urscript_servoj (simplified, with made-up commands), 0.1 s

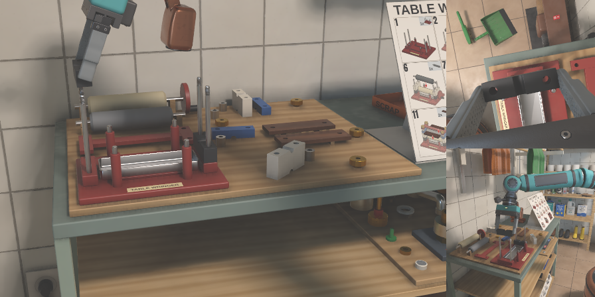R joints -30 22 73 19 74 120, 772 490 963, 2 37 -93, 100 -6 0, 83. Camera -106 592 1149, 88 -32 -35, -35 -94 -1
servoj([-0.5227, 0.3781, 1.2751, 0.3287, 1.2867, 2.0941])
rq_move(62)

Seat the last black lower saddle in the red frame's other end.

servoj([-0.5332, 0.3705, 1.3007, 0.3210, 1.2451, 2.1368])
rq_move(74)
